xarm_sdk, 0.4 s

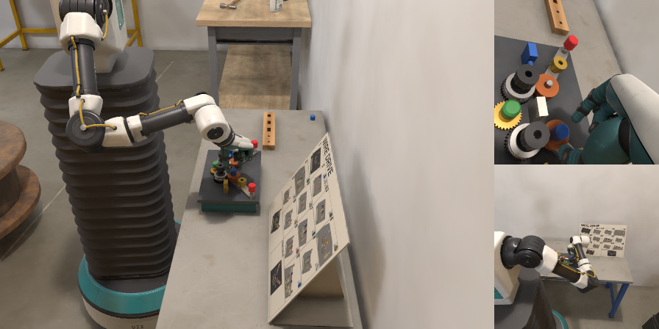R 404 -332 914, -1 0 -100, 70 72 0, 17, tips 15 24 124, 16 69 125, 7 43 70, -10 41 60, -22 41 55. Base. Camera 373 -1459 1696, 5 82 -57, 100 -6 0
arm.set_servo_cartesian([404.4, -332.3, 913.9, -179.7, -0.4, 135.9])
arm.set_gripper_position(149)
arm.move_thumb(15.4, 24.1, 124.0)
arm.move_index(15.6, 69.2, 125.0)
arm.move_middle(6.6, 42.6, 69.5)
arm.move_ring(-10.1, 41.2, 60.1)
arm.move_little(-22.1, 40.7, 54.9)
base.move(0.0, 0.0, 0.0)

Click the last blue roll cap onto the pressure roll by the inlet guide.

arm.set_servo_cartesian([421.8, -376.1, 939.9, -179.3, -0.2, 108.3])
arm.set_gripper_position(148)
arm.move_thumb(15.5, 23.8, 124.0)
arm.move_index(14.6, 69.5, 125.0)
arm.move_middle(6.2, 43.8, 74.6)
arm.move_ring(-10.1, 40.2, 64.1)
arm.move_little(-20.8, 39.1, 59.1)
base.move(-0.2, 0.1, 0.0)
